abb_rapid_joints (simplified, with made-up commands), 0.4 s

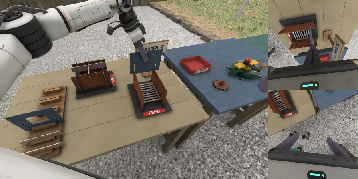R joints -22 134 41 103 -48 91 -142, 394 -286 1169, 0 0 -100, 0 -100 0, 128. L joints 95 22 -90 56 -76 73 -29, 655 99 1025, 20 -36 -91, 87 49 0, 3. Torso joints 385. Head 15 48. Camera 147 20 1352, 65 17 -74, 26 -97 0
T_ROB_R: MoveAbsJ [-21.5,133.7,40.9,103.4,-48.5,90.5,-142.5], v10, fine, tool0;
T_ROB_R: g_MoveTo 128.0;
T_ROB_L: MoveAbsJ [95.3,22.1,-89.8,55.5,-76.0,73.3,-28.6], v10, fine, tool0;
T_ROB_L: g_MoveTo 2.9;
Set_torso [385.0];
Set_head [15.0,47.9];

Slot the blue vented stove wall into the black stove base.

T_ROB_R: MoveAbsJ [-21.5,133.7,40.9,103.5,-48.5,90.5,-142.4], v10, fine, tool0;
T_ROB_L: MoveAbsJ [91.7,22.7,-90.5,56.6,-77.3,69.8,-29.4], v100, fine, tool0;
T_ROB_L: g_MoveTo 0.0;
